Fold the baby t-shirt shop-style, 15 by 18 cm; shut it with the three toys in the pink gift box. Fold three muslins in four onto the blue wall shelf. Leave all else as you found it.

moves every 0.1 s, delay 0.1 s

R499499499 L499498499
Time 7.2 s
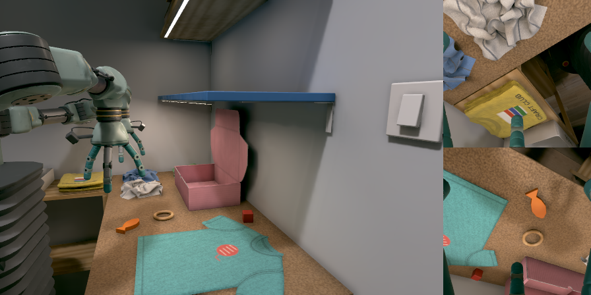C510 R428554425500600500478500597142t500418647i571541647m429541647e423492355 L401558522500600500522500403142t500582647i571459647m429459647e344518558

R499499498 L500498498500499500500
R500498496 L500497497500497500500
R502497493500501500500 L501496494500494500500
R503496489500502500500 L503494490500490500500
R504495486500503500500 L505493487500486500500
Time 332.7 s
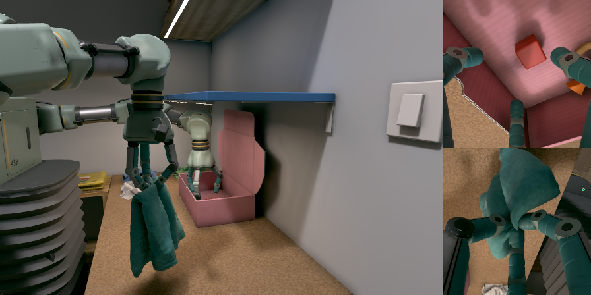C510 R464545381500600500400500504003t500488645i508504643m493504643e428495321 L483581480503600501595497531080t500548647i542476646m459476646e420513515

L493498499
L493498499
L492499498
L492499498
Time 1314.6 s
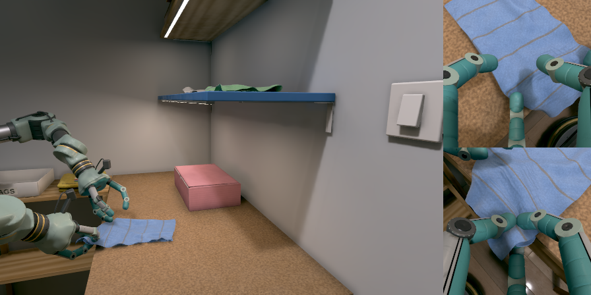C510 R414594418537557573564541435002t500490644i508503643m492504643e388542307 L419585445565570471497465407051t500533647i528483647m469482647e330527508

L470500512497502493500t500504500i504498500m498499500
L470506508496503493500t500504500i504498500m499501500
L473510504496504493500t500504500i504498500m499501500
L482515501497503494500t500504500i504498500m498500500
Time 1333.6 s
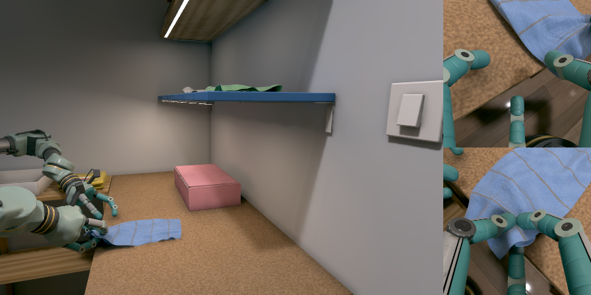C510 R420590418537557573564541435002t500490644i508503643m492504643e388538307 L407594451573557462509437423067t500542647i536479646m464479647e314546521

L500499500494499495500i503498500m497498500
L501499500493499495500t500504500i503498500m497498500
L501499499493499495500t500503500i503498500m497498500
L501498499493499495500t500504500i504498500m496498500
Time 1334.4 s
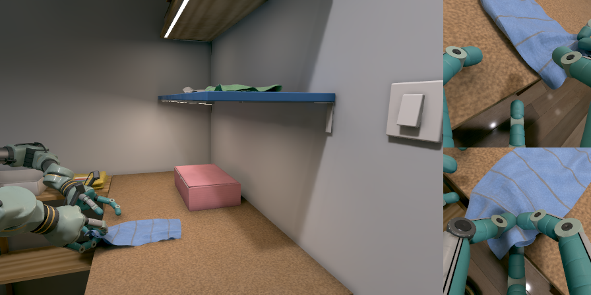C510 R420590418537557573564541435002t500490644i508503643m492504643e388538307 L409594450581540457503424435084t500550647i543475646m457475647e309559522

L504498490495499496500t500505500i504498500m496497500e501525493
L505498489496499496500m497498500e504523491
L504498487496499497500i503499500e505520491
L504498487497499498500e506519490
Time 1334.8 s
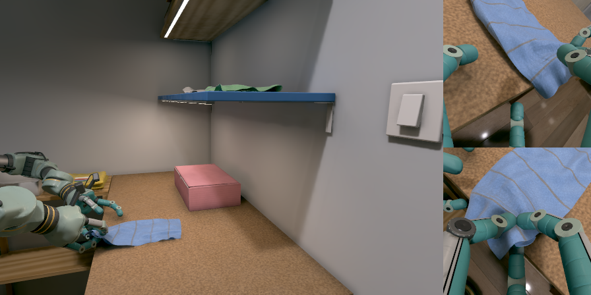C510 R420590418537557573564541435002t500490644i508503643m492504643e388538307 L411593448583534456500420440093t500555647i547473647m453473647e309569520

L499501503500500500500
hold
Lm499500500
hold
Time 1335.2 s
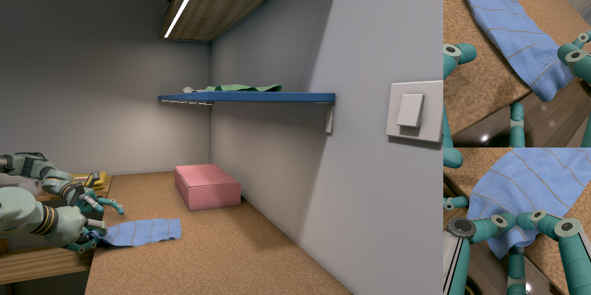C510 R420590417537557573564541435002t500490644i508503643m492504643e388538308 L412592447584533456500420440094t500555647i548472647m453472647e309569520

hold
L499499501
Le503495500
Le504491501
Le504490501
hold
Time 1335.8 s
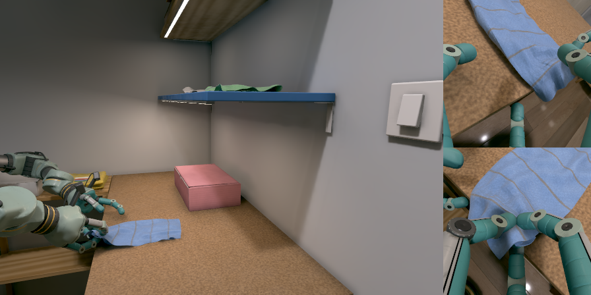C510 R420590418537558573564541435002t500490644i508503643m492504643e388538308 L412592448584533456500420440095t500555647i548472647m452473647e310568520

hold
hold
L499499500
Lt500499500i498501500m501501500
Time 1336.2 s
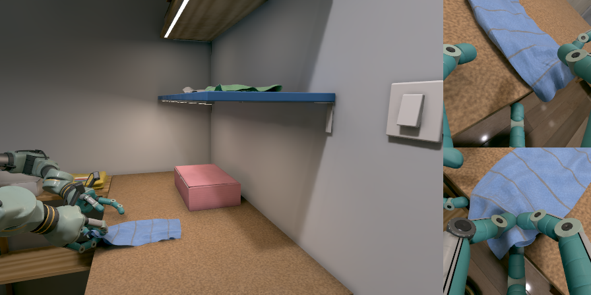C510 R420590418537557573564541435002t500490644i508503643m492504643e388538308 L412592448583533456500420440095t500555647i548472647m452473647e310567520

L498498500501500501500i499500500m501500500
L497498500502501502500t500497500i498501500m502501500
L497497501505501504500t500496500i494503500m506503500e504486502
L496497502506501506500t500498500i497502500m503501500
L495497501507502506500t500496500i494504500m506503500
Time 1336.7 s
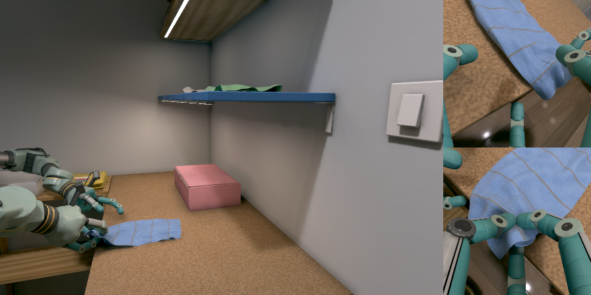C510 R420590418537557573564541435002t500490644i508503643m492504643e388538307 L411592448582538457502422437087t500552647i545474647m455474647e311562521

L495498501507502506500t500489499i487508498m513508498
L496498501508502506500t500498500i497501500m502502500
L496498501508502506500t500493499i491505499m509505499
L496499500508502506500t500501501i504498501m496498501
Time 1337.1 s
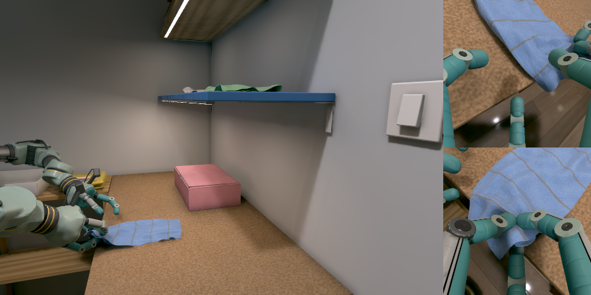C510 R420590418537557573564541435002t500490644i508503643m492504643e388538307 L410592449578547458506428431070t500545646i536479646m464479646e313555521

L497500500507501505500t500499500i502499500m498499500
L498500499506501504500i504498501
L498500499504501503500
hold
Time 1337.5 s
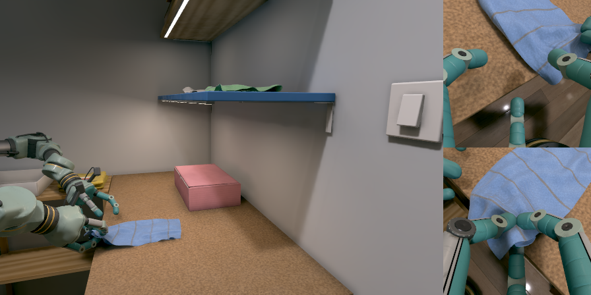C510 R420590418537557573564541435002t500490644i508503643m492504643e388538307 L409592449573556462509436424073t500545646i539478647m461478646e316547520

hold
L499498500
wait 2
L500499500500499500500t500501500i501499499m499499500
L500500500500498500500t500503500i503498499m497498500
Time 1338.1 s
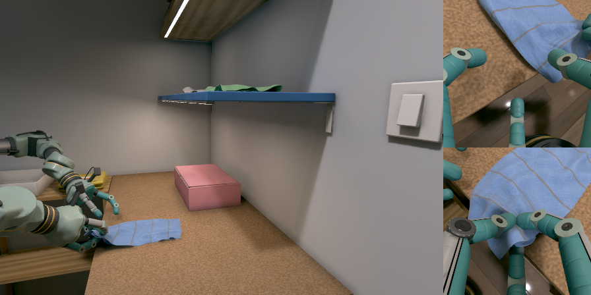C510 R420590418537557573564541435002t500490644i508503643m492504643e388538307 L408592449573557462509437423074t500545646i539478647m461478646e316547520

L502501499499496501500i503498500
L503501498498495501500t500504500i503498500m497498500
L504502497497495501500t500503500i503498500m497498500
L504502496497495501500t500504500i503498500m497498500
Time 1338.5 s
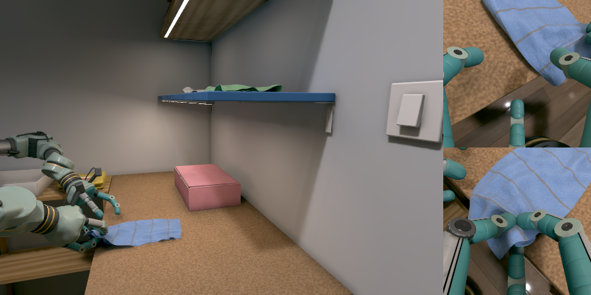C510 R420590418537557573564541435002t500490644i508503643m492504643e388538307 L409593449574557465513436424080t500548646i542476646m458476646e317548520

L505502495497495501500t500504500i503498500m497498500
L505501494497495501500t500504500i503498500m497498500
L506501492497495501500t500504500i503498500m496498500
L507500490498496501500t500503500i503498500
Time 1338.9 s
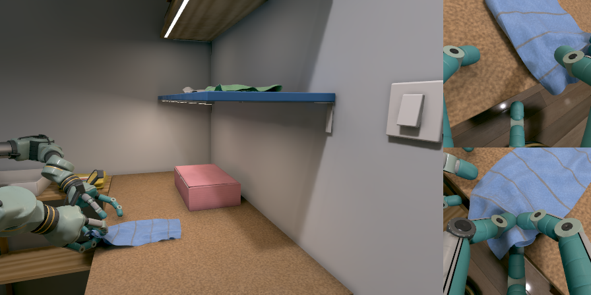C510 R420590418537557573564541435002t500490644i508503643m492504643e388538307 L411594448575557467519433428088t500552646i545474646m455474646e319551518

L506500490498497501500
L504500492499498501500
Lt500501500m499499500
Li501500500
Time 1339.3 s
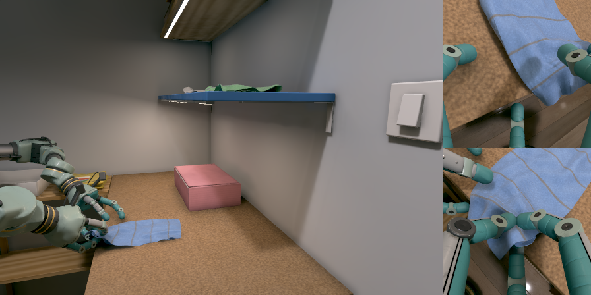C510 R420590418537557573564541435002t500490644i508503643m492504643e388538307 L414595444576558469524432431094t500555646i548472646m452473646e323553515

hold
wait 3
L499499498
L500499496
L501499493500499500500
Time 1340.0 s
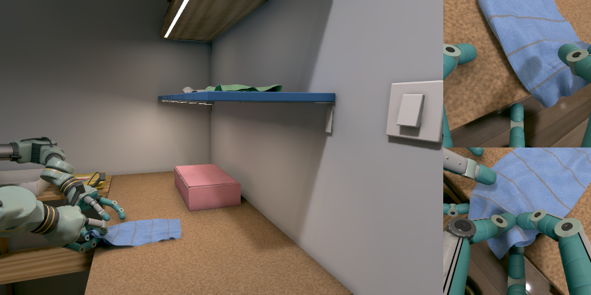C510 R420590418537557573564541435002t500490644i508503643m492504643e388538307 L414595443576558469524432431096t500556646i548472646m452472646e324553515

L502498491
L503498488500499499500
L503498487500499499500
L503497486500498500500
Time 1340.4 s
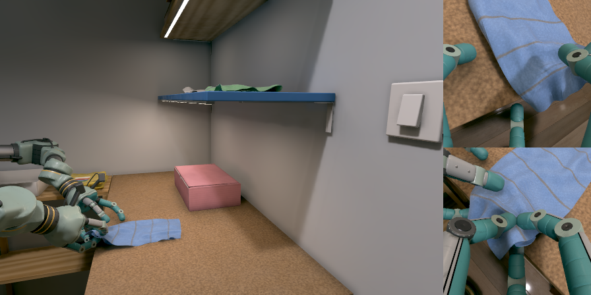C510 R420590418537557573564541435002t500490644i508503643m492504643e388538307 L416595439576557470524432431096t500556646i548472646m452472646e327554512

L503495487t500499500i499500500m501501500
L501491490500501499500t500496500i494503500m506503500
L499489495501503499500i497502500m503502500
L498490498501503499500t500495500i494504500m506504500
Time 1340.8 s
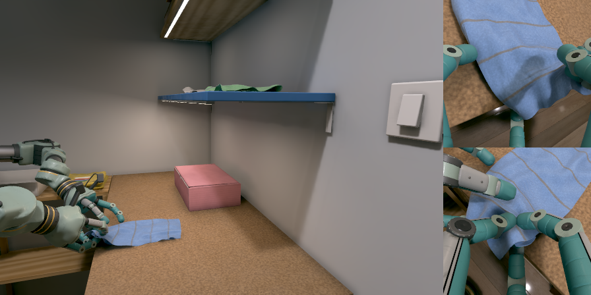C510 R420590418537557573564541435002t500490644i508503643m492504643e388538307 L417593436576557470524432431090t500554646i546473646m454473646e330554510

L497494499501503500500t500488499i485508498m515509498
L497498499501502500500t500498500i497502500m503502500
L497498499501502500500t500491499i490506499m510506499
L497498499501502499500t500501501i504498501m496498501
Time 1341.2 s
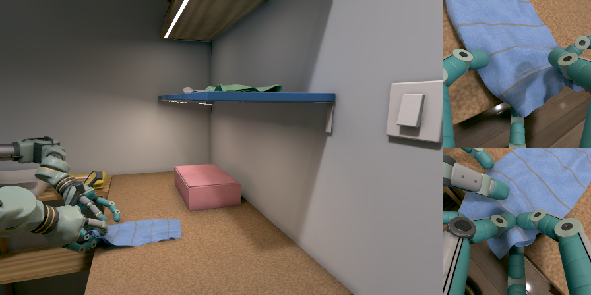C510 R420590418537557573564541435002t500490644i508503643m492504643e388538307 L416591435576557469522433429072t500546646i537479646m463479646e330552510

L497499499t500498501i501499501m499499501
L497499499500501500500
L497499499500501500500t500497500i498501500m502501500
L497499499t500496499i494504499m506504499
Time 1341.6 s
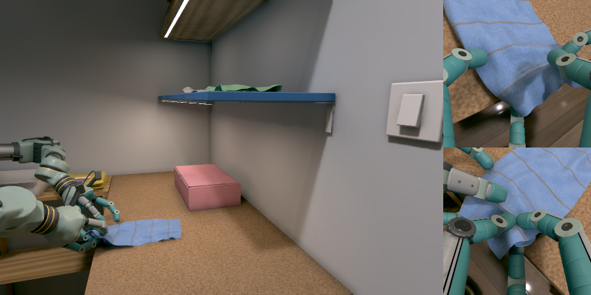C510 R420590418537557573564541435002t500490644i508503643m492504643e388538307 L415591435575557467520433429072t500544647i538478647m462478647e329552510

L497499499500501500500t500496500i497502500m503502500
L497499499500501500500t500495499i495503499m505503499
L497499500t500489498i488507497m512506497
Lt500500501i501500500m500499500
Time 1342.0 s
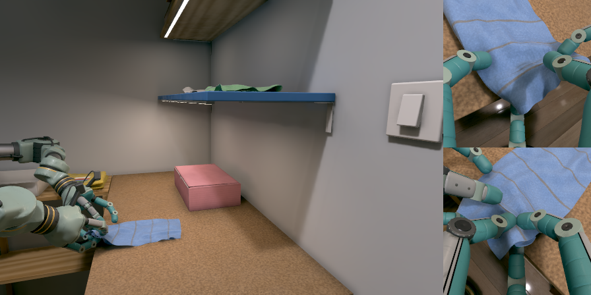C510 R420590418537557573564541435002t500490644i508503643m492504643e388538307 L414591435575557467519433428060t500539646i533481646m467481646e329552511

Lt500503501i504498501m497498501
L499498499
Lt500501500i502498501
hold
hold
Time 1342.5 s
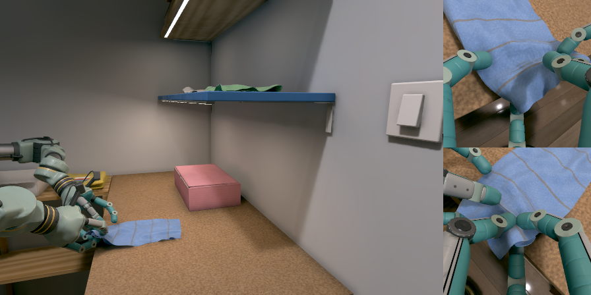C510 R420590418537557573564541435002t500490644i508503643m492504643e388538307 L414591435575557467519433428062t500539647i534480647m466480646e329552511

hold
L498500500t500498499i497502499m502502499
L497501499501501500500t500493499i492505498m508505499
L497501499t500499500i498501500m501501500
L497501499501501499500t500493499i491505498m509505498
L497500499501501499500t500498501i500500501m501500501
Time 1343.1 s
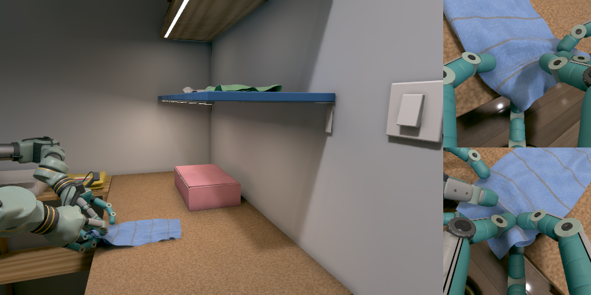C510 R420590418537557573564541435002t500490644i508503643m492504643e388538307 L414592434575558466519434428052t500535646i529483646m471483646e328552511

L497501499t500495499i495503499m506503499
L498500499501502500500t500499501i501500501m500500501
L497501499501502500500t500496499i495503499m505503499
L497500499501502499500t500489497i487508495m513508495
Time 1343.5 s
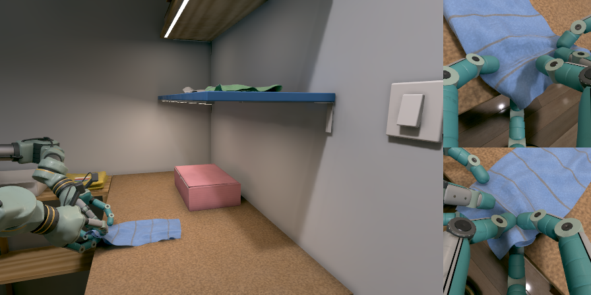C510 R420590418537557573564541435002t500490644i508503643m492504643e388538307 L413593434574557466517434427044t500531646i526485646m474485646e328552511

L497500499501502499500t500498501i499500501m500500501
L497500499t500496499i496503499m505503499
L497500499502502499500t500491497i489506496m511506496
L497500499t500482492i479512488m521512488
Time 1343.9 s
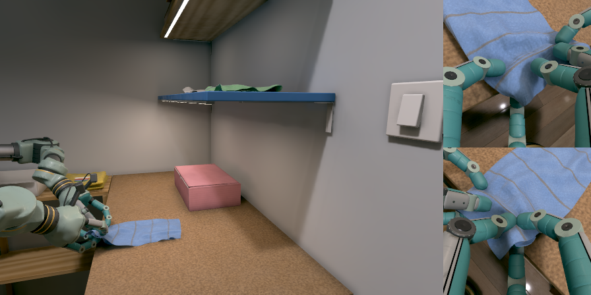C510 R420590418537557573564541435002t500490644i508503643m492504643e388538307 L412593434574557465515435425033t500526646i520488645m479488645e328552511

L497500499502502499500t500483492i479512488m520512488
L497500499502502499500t500488496i487508493m513508493
L497500500502502499500t500493498i491504497m509504497
L497499500502502499500t500493498
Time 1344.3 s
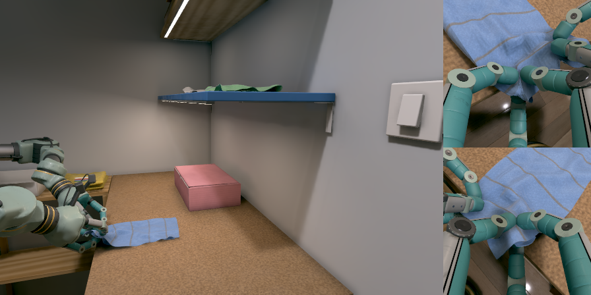C510 R420590418537557573564541435002t500490644i508503643m492504643e388538308 L412594433574557464511437423003t500512641i507498639m492497639e328552512

L497499500502502499500t500492497i490504496m510504496
L497499500503502499500t500492497i491503496
L497499500503502499500m510504496
L497499499503502498500t500492497i491503496e501495500
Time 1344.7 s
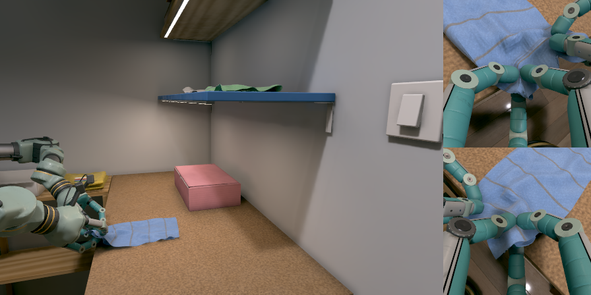C510 R420590418537557573564541435002t500490644i508503643m492504643e388538308 L411594433574557464509439421003t500512643i507498641m492497641e328552512

L497500499503502498500t500490496i489505494m512505494
L497500499503502499500t500486493i484507490m517508490
L497499500503502499500t500484491i482509487m519509487
L496499500503502499500t500483490i480510486m520510486
